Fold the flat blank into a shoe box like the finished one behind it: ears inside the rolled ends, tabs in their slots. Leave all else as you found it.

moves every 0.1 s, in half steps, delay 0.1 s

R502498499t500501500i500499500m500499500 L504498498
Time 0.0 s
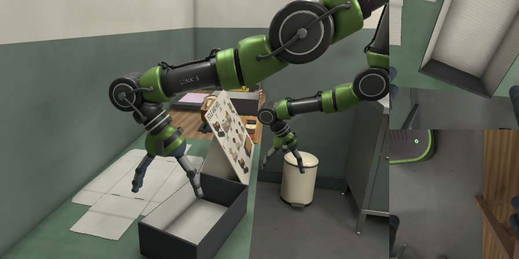C520 R586639515500600500402500521126t500425646i512574647m488574647e638547482 L485593400500600500598500479126t500575645i512426647m488426647e547506386

R512482503504498505500t500509500i500491500m500491500
R530458508511494515500t500512500i500488500m500488500 L504496498
R528434523517484519500t500511500i500489500m500489500
R504422542517474519500t500510499i500490499m500490499
R476412564517466514500t500511500i500489500m500489500
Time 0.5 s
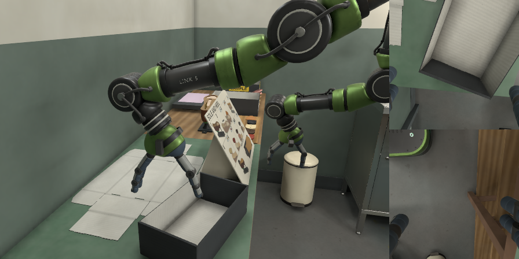C520 R589630519491599507401490513103t500439646i512559647m488559647e649548476 L485593400500600500598500479126t500575645i512426647m488426647e546506386

R460408577518462510500t500511500i500489500m500489500
R459398584520458506500t500512500i500488500m500488500
R464388586523458503500t500511500i500489500m500489500
R478378587524458500500t500511500i500489500m500489500
R490370584526460495500t500511500i500489500m500489500
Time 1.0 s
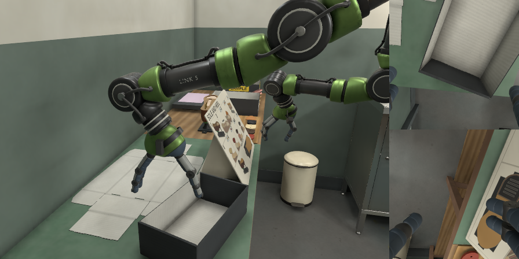C520 R581608537482597517403486481069t500456646i512542647m488542647e646548477 L484593400500600500598500479126t500575645i512426647m488426647e546506386

R503366580526462490500t500508499i500494499m500494499
R511366574527466486500t500503500i500497500m500497500
R522368567526470484500t500507499i500495499m500495499
R529370559525474482500t500516497i500487498m500487498
R538376551524480480500t500505500i500496500m500496500
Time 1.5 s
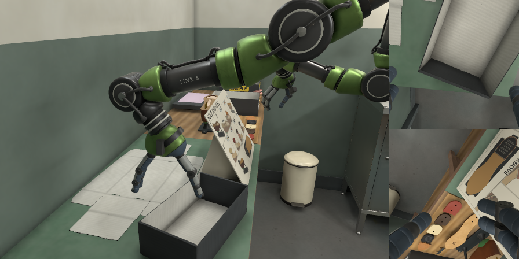C520 R583579553485594531410500456045t500469645i512532646m488532646e644548479 L484593400500600500598500479126t500575645i512426647m488426647e546506386

R545382541521484479500t500495501i500503501m500503501
R539410528516490482500
R524448515508494490500
hold
hold
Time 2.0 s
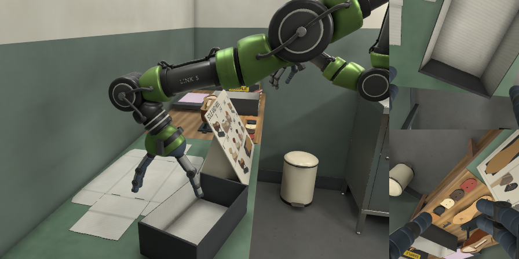C520 R590562559492592539415514450052t500465646i512534647m488534647e642547480 L485593400500600500598500479126t500575645i512426647m488426647e546506386

hold
hold
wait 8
R491498495500496500500t500501500i500499500m500499500 L503498488500498500500
R429494473492474501500t500503500i500498500m500498500 L492498438499484503500
R358488443483450501500t500510498i500492499m500492499 L482498378495470504500
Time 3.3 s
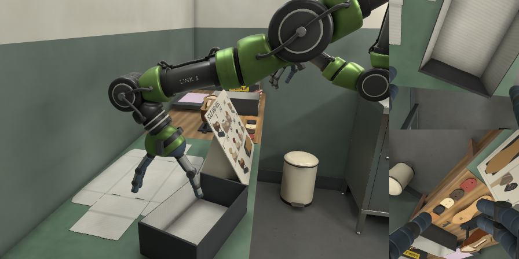C520 R587562559491592538417514446051t500465646i512534647m488534647e641547481 L484593398500600500598500481126t500575645i512426647m488426647e546506385

R301488404475428503500t500503499i500497499m500497499 L480500325494458505500
R279490370472418502500t500510498i500492499m500492499 L483500297491452504500
R279494337470414502500t500497501i500502501m500502501 L495500285491448504500
R292496311470412502500i500502501m500502501 L508498284491446504500
R313496286470412502500 L524496287491448504500
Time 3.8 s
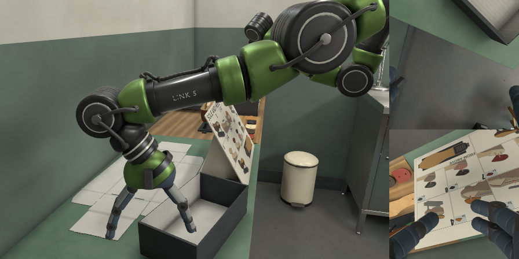C520 R541561531477597509460499408042t500470645i512529647m488529647e622544485 L480593356498600494599503516126t500575645i512426647m488426647e546508363

R336498269470414501500 L538496292490448502500
R362498253471416500500 L554496298490450502500
R385498240471418498500 L562496303490450502500
R412498228471420498500 L575498310489450500500
R437498221471422498500 L583496315489450500500
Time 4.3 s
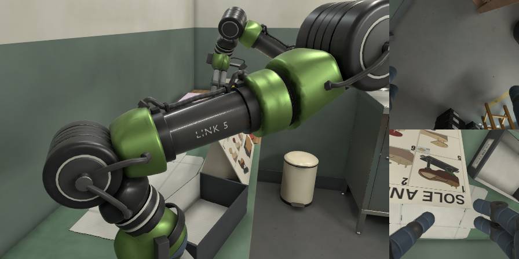C520 R511561477484596476520480404045t500468645i512530647m488530647e604538476 L491593312500599487585506551126t500575645i512426647m488426647e552508341

R466498217471422498500 L596496323489452500500
R490496215472424497500 L605496330491452500500
R518496215472426495500 L614496339491452500500
R543496217472428495500 L621494346490452498500
R567498222471430493500 L632496355490452498500
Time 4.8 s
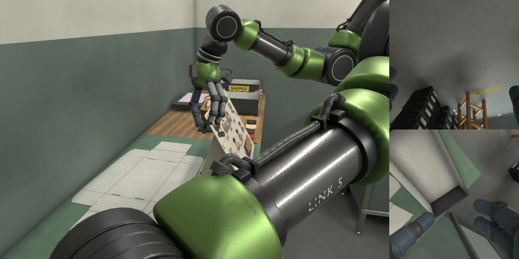C520 R509560416507589455565462435045t500468645i512530647m488530647e595530458 L512593275507598482562510578126t500575645i512426647m488426647e563508322

R590500229471432493500 L638494363490454498500
R612504239472434491500 L645494373492454497500
R623508262474438492500 L640494388492458497500
R595506336481458493500 L601496428495470498500
R553502419 L555496466
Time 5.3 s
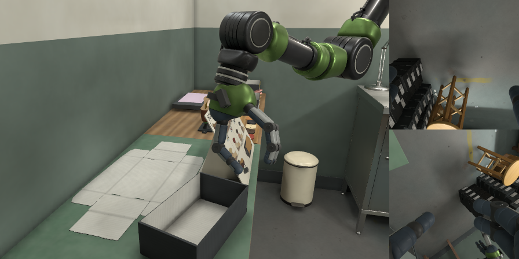C520 R531561362535579450583449478045t500468645i512530647m488530647e595522439 L541593248515597480534514593126t500575645i512426647m488426647e576508308

hold
R503500503
R502500505498500501500
hold
hold
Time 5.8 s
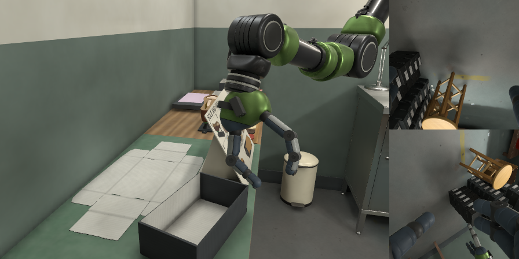C520 R533561360537578449584448481045t500468645i512530647m488530647e595522438 L542593247515597480532514594126t500575645i512426647m488426647e577508308

hold
hold
hold
R504496505
hold
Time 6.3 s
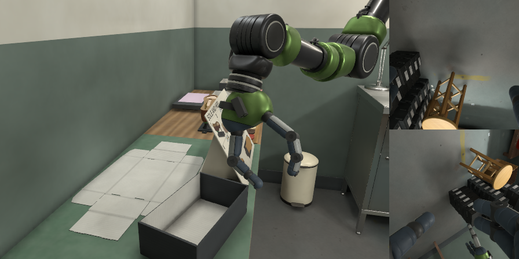C520 R533561359536578449584449481045t500468645i512530647m488530647e595522438 L543593246515597480532514594126t500575645i512426647m488426647e577508308

hold
hold
hold
B501497500
B503490500
B507482500
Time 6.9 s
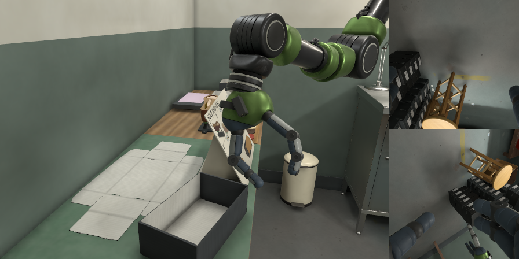C520 R533561360536578449584449481045t500468645i512530647m488530647e595522439 L542593247515597480532514594126t500575645i512426647m488426647e577508309

B510474500
B512467499
B514460499
B516454499
B518449499
